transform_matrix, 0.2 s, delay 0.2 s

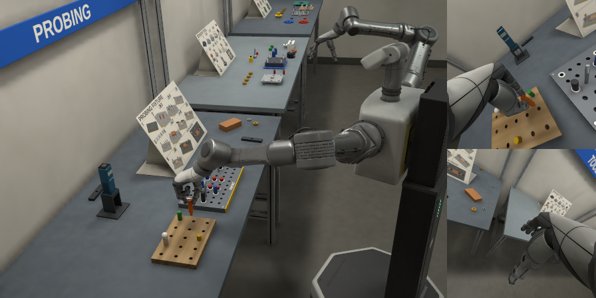R 508 -443 298, 0 0 -100, 100 0 0, 104, tips 9 -10 133, 25 112 135, 7 113 135, -11 113 131. L 505 619 111, 0 0 -100, -93 -37 0, 3, tips 16 -35 134, 17 -63 136, 7 -47 71, -11 -44 63. Base. Camera -357 1548 1000, 53 -70 -48, -81 -58 -5
right matrix: -0.001 1.000 -0.002 0.508 1.000 0.001 -0.001 -0.443 -0.001 -0.002 -1.000 0.298; gripper: 0.104; thumb: 0.009 -0.010 0.133; index: 0.025 0.112 0.135; middle: 0.007 0.113 0.135; ring: -0.011 0.113 0.131
left matrix: 0.373 -0.928 0.001 0.505 -0.928 -0.373 0.004 0.619 -0.003 -0.002 -1.000 0.111; gripper: 0.003; thumb: 0.016 -0.035 0.134; index: 0.017 -0.063 0.136; middle: 0.007 -0.047 0.071; ring: -0.011 -0.044 0.063
base: 0.000 0.000 0.000

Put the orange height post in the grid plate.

right matrix: -0.001 1.000 -0.001 0.508 1.000 0.001 0.000 -0.443 0.000 -0.001 -1.000 0.298
left matrix: 0.372 -0.928 -0.001 0.551 -0.928 -0.372 0.003 0.536 -0.003 0.000 -1.000 0.124; gripper: 0.000; thumb: 0.017 -0.046 0.131; index: 0.019 -0.052 0.132; middle: 0.007 -0.048 0.068; ring: -0.011 -0.046 0.061
